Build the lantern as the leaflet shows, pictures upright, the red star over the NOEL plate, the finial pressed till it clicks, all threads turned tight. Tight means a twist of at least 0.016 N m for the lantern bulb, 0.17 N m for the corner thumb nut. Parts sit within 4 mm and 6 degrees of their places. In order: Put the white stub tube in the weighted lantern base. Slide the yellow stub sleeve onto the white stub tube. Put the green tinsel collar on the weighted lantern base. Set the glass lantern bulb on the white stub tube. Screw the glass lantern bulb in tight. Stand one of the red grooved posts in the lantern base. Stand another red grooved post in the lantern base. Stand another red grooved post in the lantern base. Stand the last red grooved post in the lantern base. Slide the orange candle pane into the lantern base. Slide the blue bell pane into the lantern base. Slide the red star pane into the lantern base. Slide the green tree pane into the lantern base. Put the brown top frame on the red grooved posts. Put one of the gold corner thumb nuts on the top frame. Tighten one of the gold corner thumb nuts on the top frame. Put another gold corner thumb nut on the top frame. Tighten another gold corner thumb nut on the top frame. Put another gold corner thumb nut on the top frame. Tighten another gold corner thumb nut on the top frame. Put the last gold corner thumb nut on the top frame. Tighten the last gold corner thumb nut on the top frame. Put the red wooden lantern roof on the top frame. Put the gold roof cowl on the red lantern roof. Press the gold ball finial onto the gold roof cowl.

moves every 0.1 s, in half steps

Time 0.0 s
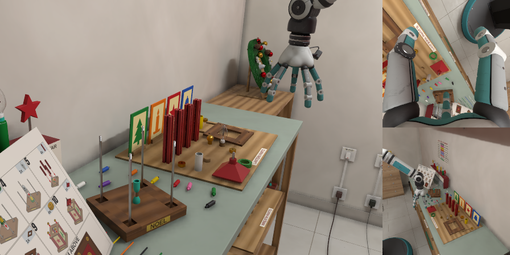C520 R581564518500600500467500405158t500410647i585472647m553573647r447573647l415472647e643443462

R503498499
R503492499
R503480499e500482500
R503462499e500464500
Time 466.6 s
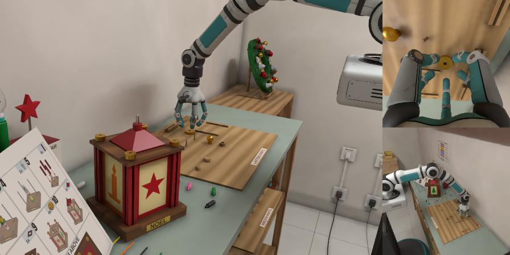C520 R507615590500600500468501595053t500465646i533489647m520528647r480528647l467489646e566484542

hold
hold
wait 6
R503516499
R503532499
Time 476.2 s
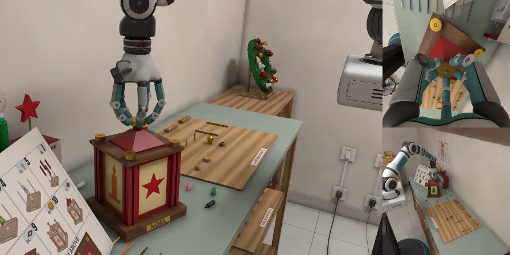C520 R474566450501600499466501594034t500475646i523492646m514520646r485521646l475492646e562455471

Ri501500500m500501500r499500500
Rr499500500l499500500
R504502500t500499500i501500500m500501500r499501500
Rm501501500l499500500
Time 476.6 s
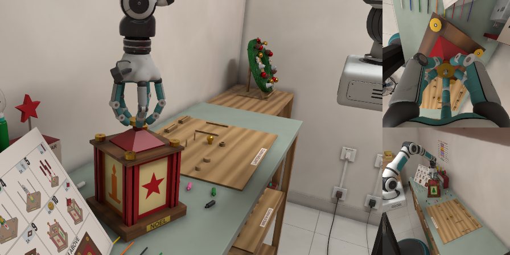C520 R474566449501600499466501594038t500474647i525492647m515522647r484522647l474491647e562455471

Rt500495500i505499500m503504500r497504500l495499500
R502492501t500492500i508497500m506507500r496506500l491497500
R503470502m505506500l493498500
R506448509500500500500l497499500
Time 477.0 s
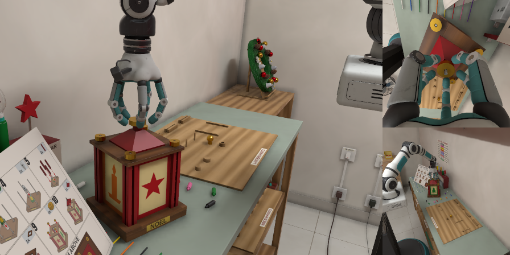C520 R474564449501600499466501594051t500466647i531490647m519527647r480527647l467489647e562454471

R522444541500498500500
R537458578500494500500
R545492602500492500500
R549528609500492500500
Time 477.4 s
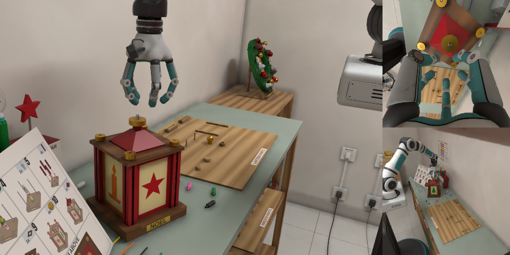C520 R481557463501600499463501593054t500465647i533489647m521528647r479528647l467489647e569444478

R550550607500492500500
R550554607501492498500
R550554607502492501500
R550552610502492501500
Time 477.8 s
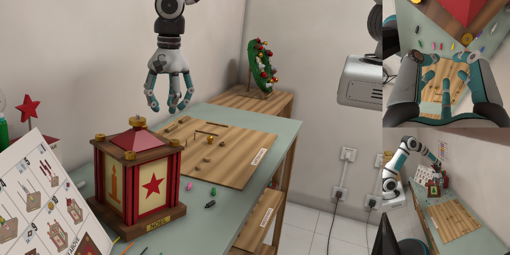C520 R491568486501600499457501590054t500465647i533489647m521528647r479528647l467489647e570442487

R550550610500492500500
R550548610500492500500
R552548611502492501500
R552548611502492501500
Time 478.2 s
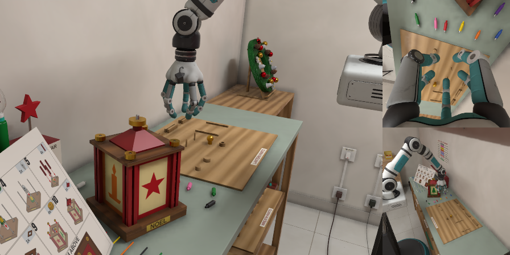C520 R502579510501600499452501588054t500465647i533489647m521528647r479528647l467489647e571442498

R550548610502492501500
R549548609502492501500
R550550610503492499500
R550548610503492499500
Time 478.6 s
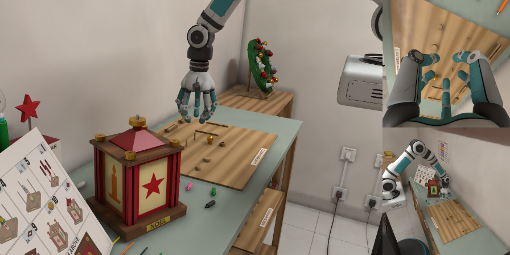C520 R512590533501600499447501585054t500465647i533489647m521528647r479528647l467489647e570447511

R550546610500492500500
R550546610500492500500
R550544607502492501500
R544542597502492501500
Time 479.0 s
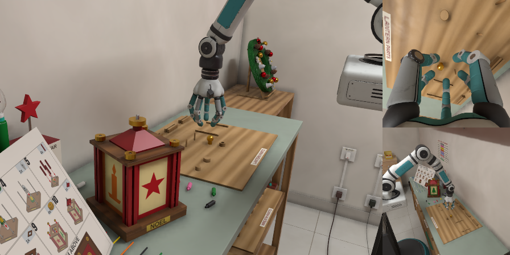C520 R523601556501600499441501581054t500465647i533489647m521528647r479528647l467489647e571454526

R531544565
R515544533502498501500
R506528509
hold
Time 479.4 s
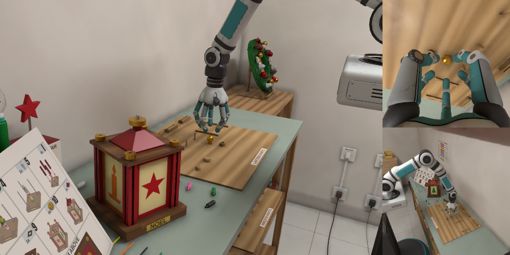C520 R527609566500600499440501580054t500465647i533489647m521528647r479528647l467489647e571460533

hold
hold
R502498501
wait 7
R501498498
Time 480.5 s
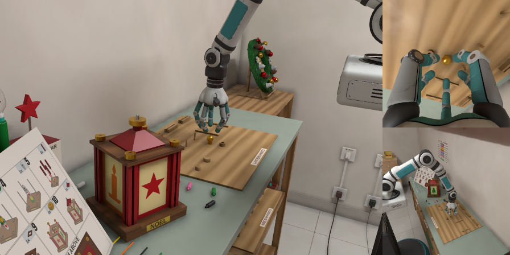C520 R527609566500600500440500580054t500465647i533489647m521528647r479528647l467489647e571460533

hold
hold
hold
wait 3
R503522499t500504500i496502500m498497500r503496500l503501500
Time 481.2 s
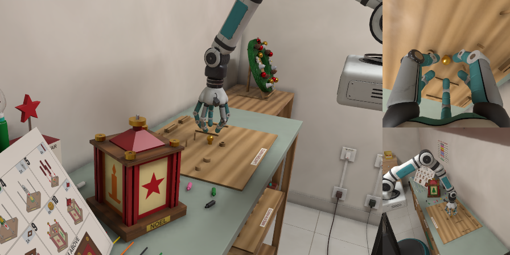C520 R527610566500600500440500580054t500465647i533489647m521528647r479528647l467489647e571460533

R503544499t500505500i495502500m497496500r504495500l505501500
R503550499t500505500i495502500m497496500
R499540502t500502499i496501499m498497499r502497499l503501499
R503524499t500506498i491503497m495493497r505493497l508503497
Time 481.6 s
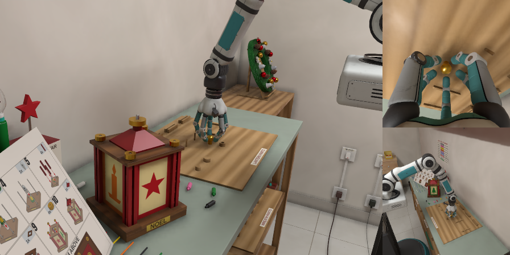C520 R527620565500600500440500580043t500470646i528491647m518524646r483523647l472491646e568468535

Rt500501500i499500500m499499500r500500499l501501500
hold
Rr498503501
Rt500501501i499500501m500500501r500500501l500500501
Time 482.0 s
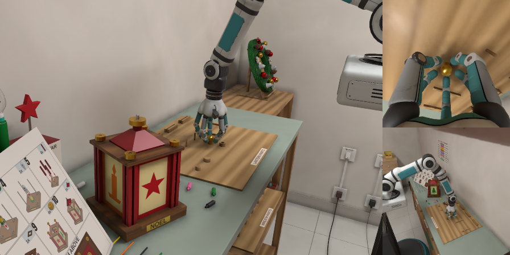C520 R527620565500600500440500580041t500472647i527491647m517523646r483523646l473491646e568468536

Rt500505500i495502500m498496500r503496501l504501500
R500498500t500508500i492503500m495493500r505493500l507502500
Rt500510500i490504500m494491500r506491500l510503500
Rt500505500i495502500m495494500r503495500l510503500
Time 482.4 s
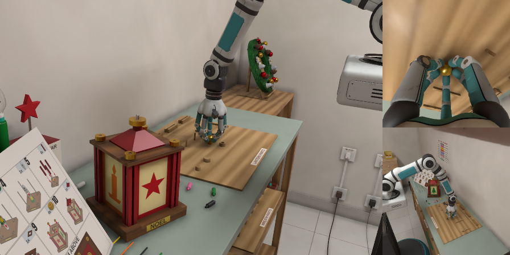C520 R527620565500600500440500580025t500480647i519494647m512516647r488516647l480494647e568468536

Rt500505500i494502500m497496500r503496500l505502500
Rt500502499i497501499m499498499r501498499l501500499
Rt500509495i486504493m492489493r508489493l511504493
R503494499t500516491i477507485m486481486r514481486l522507486
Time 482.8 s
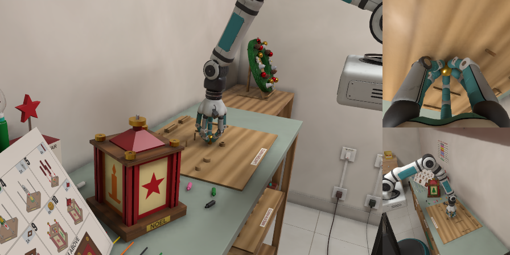C520 R527620565500600500440500580021t500482646i517495647m511515647r489515647l482494646e568468536

R501470498t500517490i476507484m486481485r515480485l523507486
R498444492t500514492i480506487m488484488r512483488l519506488
R486428461m488483488l519507488
R472426427t500514492r512483487
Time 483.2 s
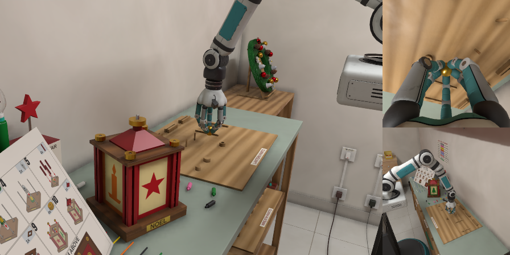C520 R525608560500600500440500580019t500483646i516495646m510514646r489515646l483494646e570460531

R460432401t500515491i478507486m487482487r513481486l521507487
R454440390t500517490i476508484m486480485r515479484l523508485
R454442388498498499500t500519488i473509481m484478482r516477482l526509482
R452440389t500520488i472509480m484477481r517476480l527510481
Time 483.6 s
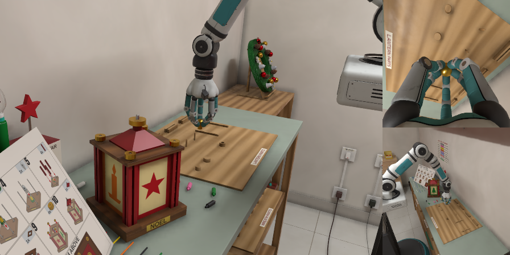C520 R516597540500600500439500579019t500483646i516495646m510514646r489514646l483494646e569450516

R454440390
R454438390
R452438389
R454440390
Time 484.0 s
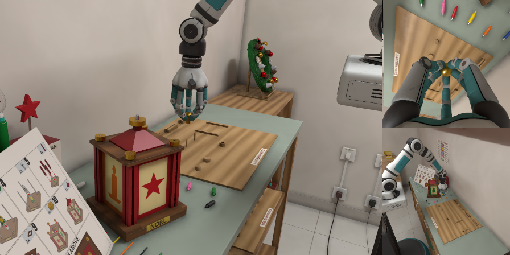C520 R503582513500600500439500579019t500483646i516495646m510514646r490515646l483495646e570444501

R454440390
R454438390
R454440390
R454440390498498499500
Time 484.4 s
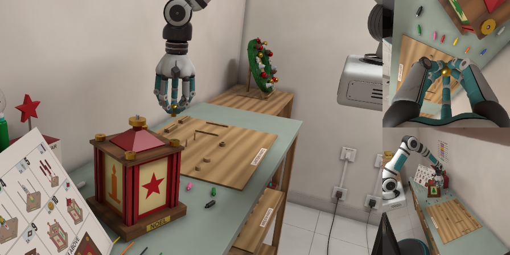C520 R493570489500600500439500579019t500483646i516495646m510514646r490515646l483495646e571441490

R454438390
R454438390
R455438393
R455438393
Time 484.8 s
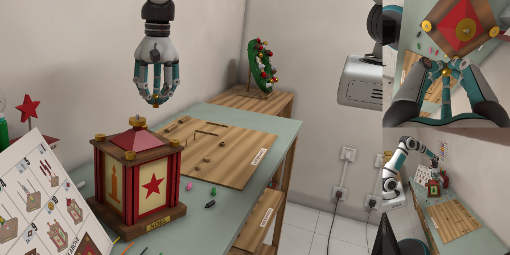C520 R483558469501600500438501579019t500483646i516495646m510514646r490515646l483495646e570443480

R457444397
R462460404499498502500
R477498442
R493532477
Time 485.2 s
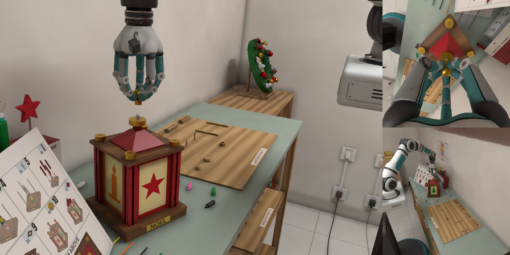C520 R475552449501600500438500578019t500483646i516495646m510514646r490515646l483495646e566448472

R501530498
hold
R503498502
hold
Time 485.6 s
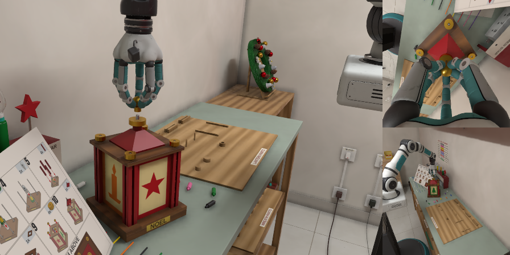C520 R475555449500600500438500578019t500483646i516495646m510514646r490515646l483495646e565450471

hold
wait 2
R505496503m484476481r516476481l526510482
hold
hold
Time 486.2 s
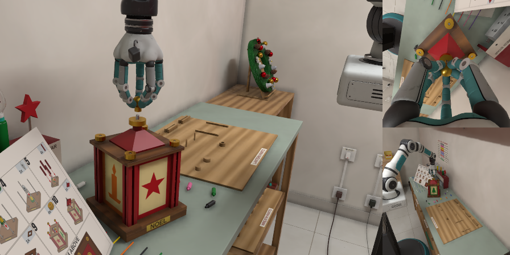C520 R475555449500600500438500578019t500483646i516495646m510514646r490515646l483495646e565450471

R502498501
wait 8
R503502502
R503508502
R503508502
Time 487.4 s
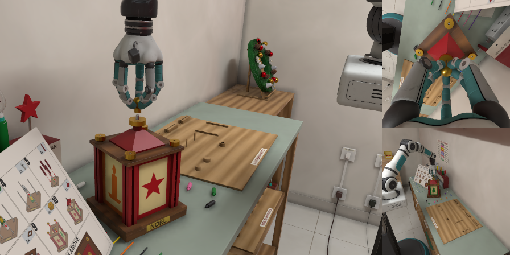C520 R475556449500600500438500578019t500483646i516495646m510514646r490515646l483495646e565450471

R503504502
R504504500
R504506500r515475480l525511481
R502504501
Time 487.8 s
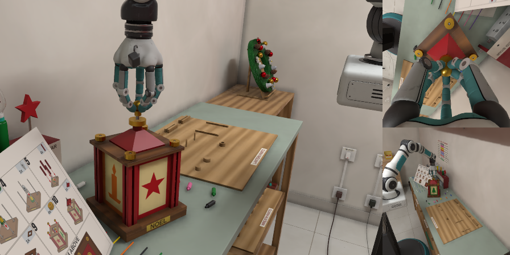C520 R475558449500600500438500578019t500483646i516495646m510514646r490515646l483495646e564451471

hold
hold
hold
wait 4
R504506500
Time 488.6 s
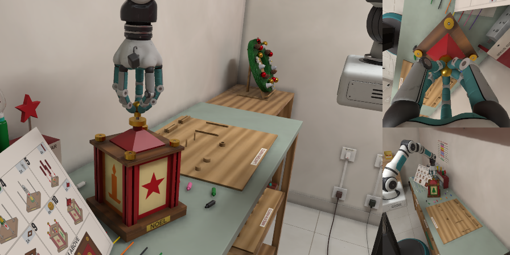C520 R475558449500600500438500578019t500483646i516495646m510514646r490514646l483495646e564451471

R504512500497500501500
R503514502
R503512502
R503518502
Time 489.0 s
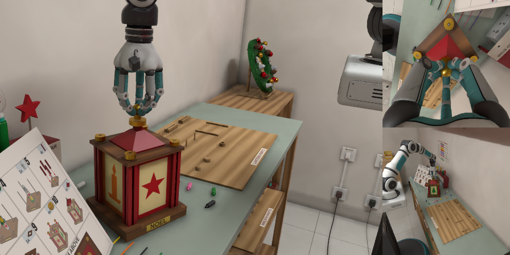C520 R475560449500600498438501578018t500483646i516495646m510514646r490514646l483495645e564451471

R503522502
R503522502
Rm483477481r517477481l527509482
R503514502
R503508502
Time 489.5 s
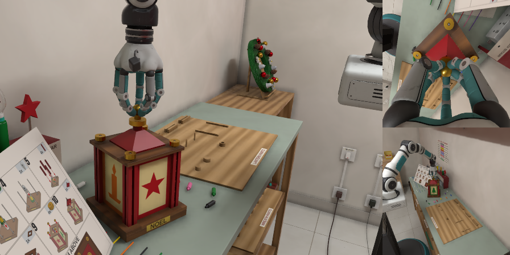C520 R475560449499600498438501578018t500483646i516495646m510514646r490514646l483494645e563452471

R503504502
R503498502
R503496502
R503494502
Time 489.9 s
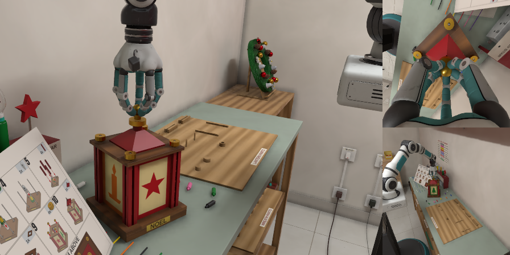C520 R475560449500600498438501578018t500483646i516495646m510514646r490514646l483494646e564451471

R503492502
Rt500515491i479507486m488483487r513482487l520507487
Rt500514492i480506487m488484488r512483488l519507488
hold
Rm488483488
hold
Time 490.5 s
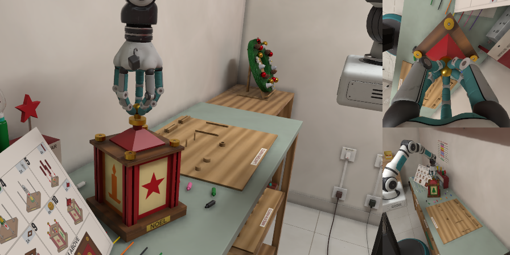C520 R475560450500600499438501578019t500483646i516495646m510514646r490515646l483494646e564451471

hold
hold
R504502500
R502504501
R502504501
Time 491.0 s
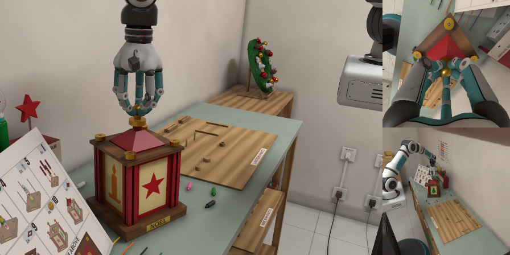C520 R475560449500600499438501578019t500483646i516495646m510514646r490515646l483494646e564451471

Rt500515492i478507486m487482487r513482487l521507487
Rt500517490i475508483m485480484r515479484l523508484
R503500502500502500500t500519488i473509481m484478482r516477482l526509482
Rt500520488i472509480m483477481r517476481l527509481
hold
Rt500515492i478507486m487482487r513482487l521507487
Rt500505497i492503496m495494496r505493496l508503496
Rt500499500i501500500m500501500r499500500l499500500
hold
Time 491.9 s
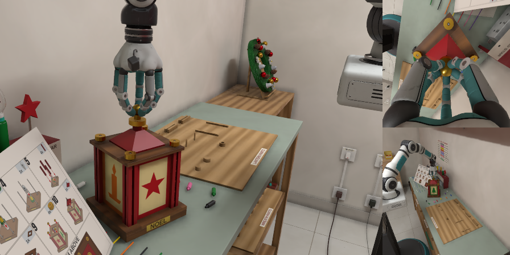C520 R475560449500600499438501579022t500481646i518494647m511515646r489515646l482494646e564451471

Rm500501500r500501500
Rt500500499i500500499r500500499l500500499
Rt500497499i502499499m502502499r499502499l498499499
Rt500493500i507497500m504506500r496506500l493498500
R504496500t500490500i511496500m506508500r493509500l489497501
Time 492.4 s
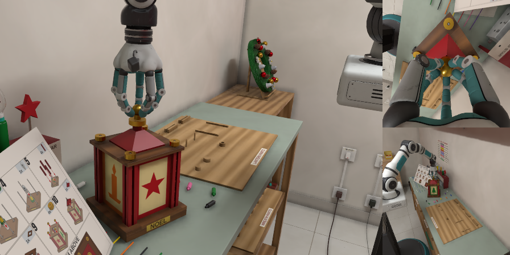C520 R475561450500600499438501579031t500476646i522493646m514518646r487519646l478492645e564451471

R504478500t500493501i508498501r495506501l492498501
R504454500l496499501
R502428501i501500500
R502410501
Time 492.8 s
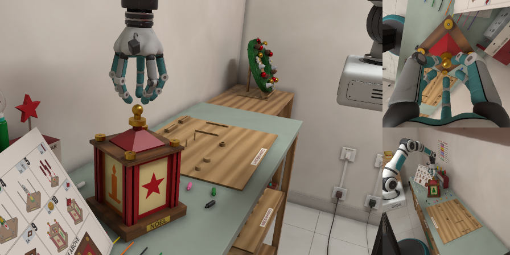C520 R475550449500600498438501579043t500471647i528491647m517524646r483524647l472491647e566448472

R502402501
R504408500
R504428500
R503450502
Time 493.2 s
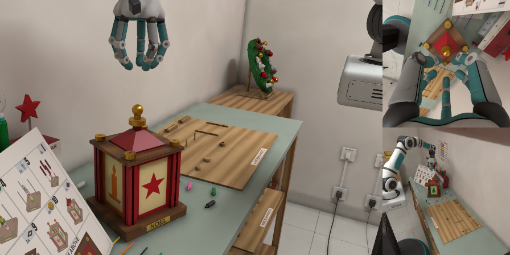C520 R475533449500600498438501579043t500471647i528491646m517524646r483524647l472491647e571443473

R503474502
hold
hold
hold
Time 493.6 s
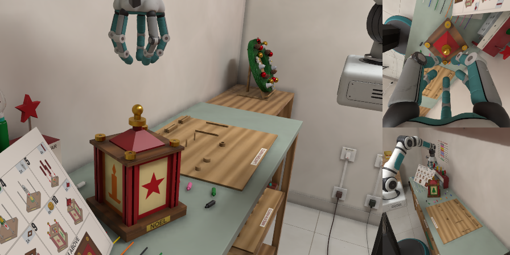C520 R475531449500600499438501579043t500471647i528491646m517524646r483524647l472491647e571442473

hold
hold
hold
hold
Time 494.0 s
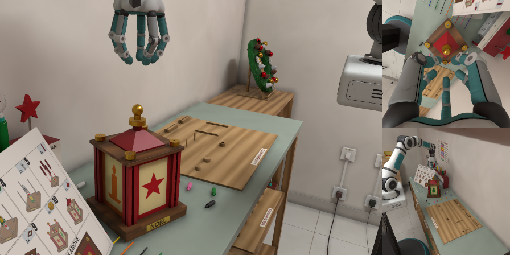C520 R475531449500600499438501579043t500471647i528491646m517524646r483524647l472491647e571442473

hold
hold
hold
hold
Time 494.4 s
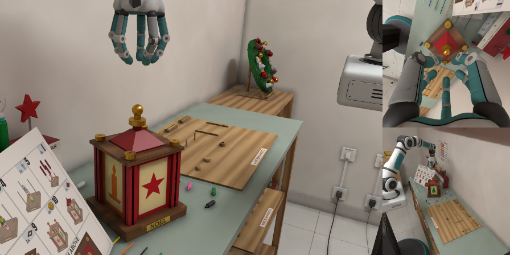C520 R475531449500600499438501579043t500471647i528491646m517524646r483524647l472491647e571442473

done
